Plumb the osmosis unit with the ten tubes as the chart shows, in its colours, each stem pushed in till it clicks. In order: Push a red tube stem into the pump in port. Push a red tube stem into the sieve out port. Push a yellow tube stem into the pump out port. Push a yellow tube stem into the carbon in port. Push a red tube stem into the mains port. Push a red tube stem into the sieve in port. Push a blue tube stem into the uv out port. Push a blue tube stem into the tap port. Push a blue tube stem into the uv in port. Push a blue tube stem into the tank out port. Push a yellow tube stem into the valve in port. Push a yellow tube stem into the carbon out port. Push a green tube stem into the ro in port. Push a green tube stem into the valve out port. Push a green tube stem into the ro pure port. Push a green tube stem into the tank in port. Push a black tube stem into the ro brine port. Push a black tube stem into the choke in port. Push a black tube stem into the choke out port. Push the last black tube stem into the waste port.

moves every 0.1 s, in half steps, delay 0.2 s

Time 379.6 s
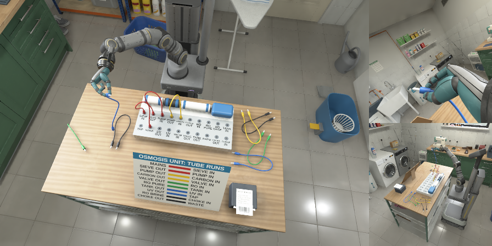C563 R428687380553521418416500446002t508528604i515548605m505538553e474713485

hold
hold
hold
hold
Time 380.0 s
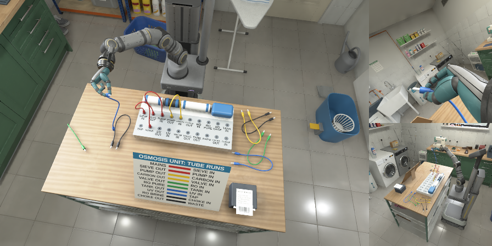C563 R428687380553521418416500446002t508528604i514548605m505538553e474713485

hold
hold
hold
hold
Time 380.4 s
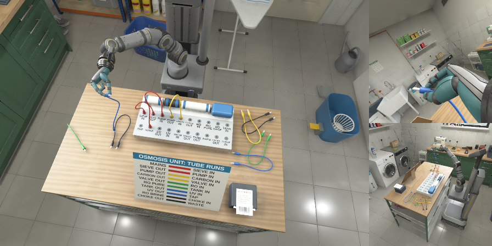C563 R428687380553521418416500446002t508528604i514548605m505538553e474713485

hold
hold
hold
hold
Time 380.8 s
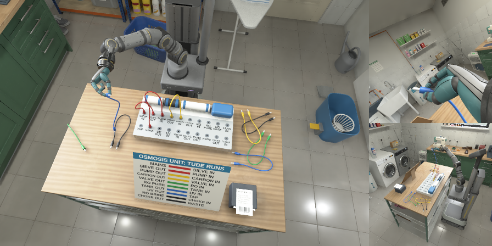C563 R428687380553521418416500446002t508528604i514548605m505538553e474713485

hold
hold
hold
hold
hold
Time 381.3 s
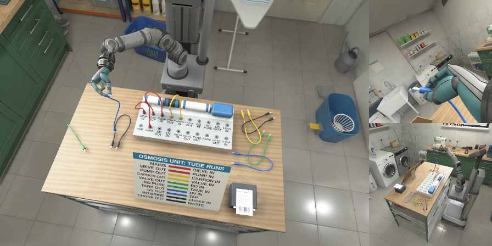C563 R428687380553521418416500446002t508528604i514548605m505538553e474713485

hold
hold
hold
hold
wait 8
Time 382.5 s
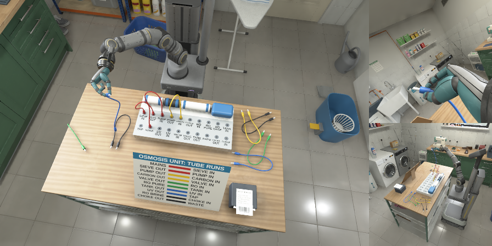C563 R428687380553521418416500446002t508528604i514548605m505538553e474713485

hold
hold
hold
hold
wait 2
